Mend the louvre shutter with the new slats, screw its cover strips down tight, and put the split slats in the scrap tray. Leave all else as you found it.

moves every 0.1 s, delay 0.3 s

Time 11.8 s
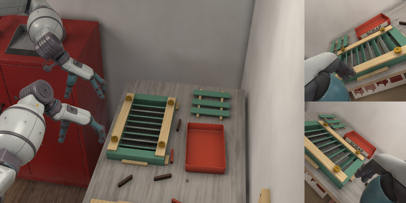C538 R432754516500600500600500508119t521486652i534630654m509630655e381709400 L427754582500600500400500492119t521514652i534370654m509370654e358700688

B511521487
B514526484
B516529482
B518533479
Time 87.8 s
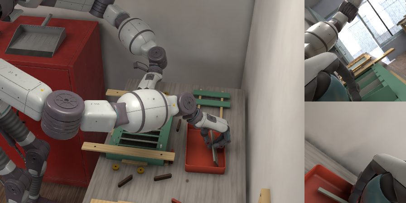C538 R559779532514599498599486490002t521532655i529553644m507555641e430695479 L488773576493585448519552583031t518500653i529451639m507447639e433714710

Rt500496499i500502502m501505504
Rt501497499i500501501
Rm501506504
Rt500497499i500501501m500503502
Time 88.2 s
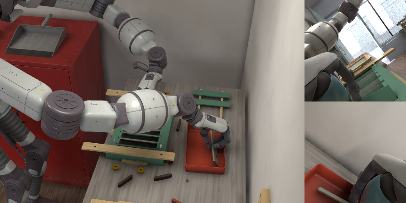C538 R559779532514599498599486490004t521532655i530557647m507555641e430695479 L488773576493585448519552583031t518500653i529451639m507447639e433714710

Rt500502500m500501502
Rt500504500i500502501
Rt500506500i500502501
Rm500500501
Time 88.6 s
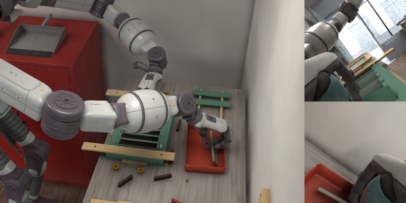C538 R559779532514599498599486490011t522528653i530558648m508561645e430695479 L488773576493585448519552583031t518500653i529451639m507447639e433714710

Ri500501501m500501502
hold
Rt500501500i500501501m500501502
Ri500501501m500502502
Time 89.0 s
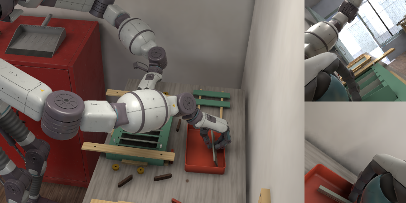C538 R559779532514599498599486490007t522533653i530560649m508561647e430695479 L488773576493585448519552583031t518500653i529451639m507447639e433714710

Ri500501501
Ri500501501m500502502
Rm499503502 Lt499504500i500501500
R500501499 Lt499502500i500501500
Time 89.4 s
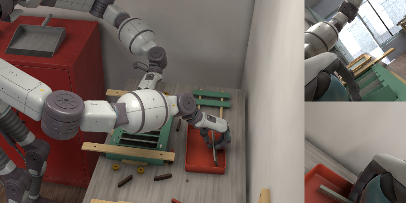C538 R559779532514599498599486490007t522534653i530562651m508562649e430695479 L488773576493585448519552583031t518500653i529451639m507447639e433714710

Rm499503502 Lt499500501i500500499
Lt499500500i500499500
Rm499503501 L501500500t499501500
Rm499502500 Lt498506498
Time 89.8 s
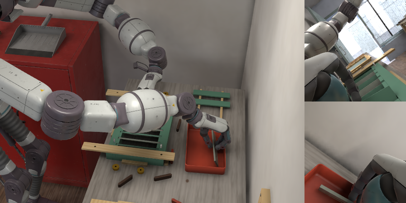C538 R559778532514599498599486490008t522534653i530562652m507563650e430695479 L488773576493585448519552583035t517504653i529451640m507447639e433715710

Lt498507498
Rm499501500 Lt499506499
Rm499501500 Lt500502500
Lt501499500
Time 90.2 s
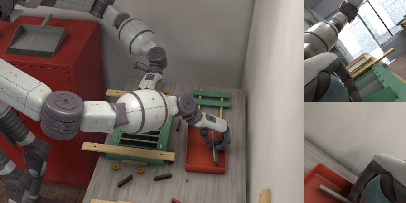C538 R559779532514599498599486490008t522534653i530562652m506563650e430695479 L488773576493585448519552583038t516507653i529450639m507447639e433715710

Rm500501501 Lt500502499
Lt500505498
Lt500504498
Rm501501502 Lt499502499
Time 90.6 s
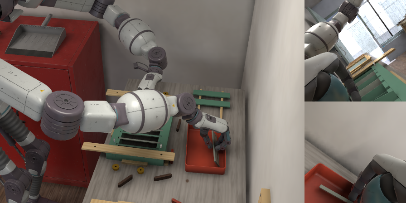C538 R559779532514599498599486490008t522534653i530562652m506563650e430695479 L488773576493585448519552583041t515510652i529450639m507447639e433715710

Rm501501501 Lt498501499
Lt500499500
R501498501m500500499 Lt499496501
R501491501 L501498503t500493501
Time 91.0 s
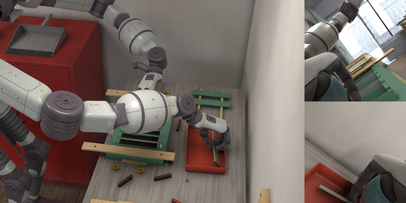C538 R559779532514599498599486490008t522534653i530562652m506563651e430696479 L488773576493585448519552583041t515510651i529450639m507447639e433715710

R500481500m499500499 L501494505t499490502
R499471500 L501489507t500498501
R496466500500498500500e499480488 L501485508t501503500
R489468503500493501500e496478483 L501478508t501507499
